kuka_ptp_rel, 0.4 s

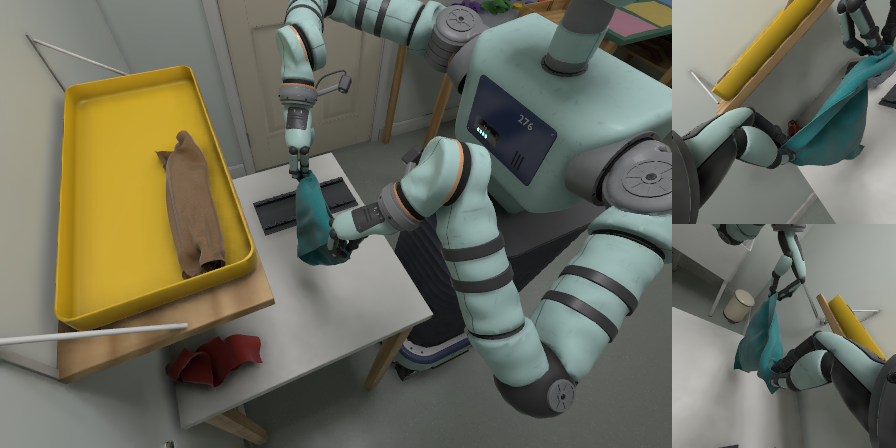R joints 89 70 -66 116 110 -59 24, 476 -93 267, 4 8 -100, 50 86 9, 0, tips 11 31 106, 18 42 106, 3 44 106. L joints 63 37 -26 126 96 -139 110, 476 89 268, 7 -10 -99, -98 17 -9, 0, tips 11 -34 104, 19 -39 105, 4 -42 107. Torso joints 226. Base. Camera 613 335 709, -26 -53 -80, -91 41 3

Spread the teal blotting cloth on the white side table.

; hold
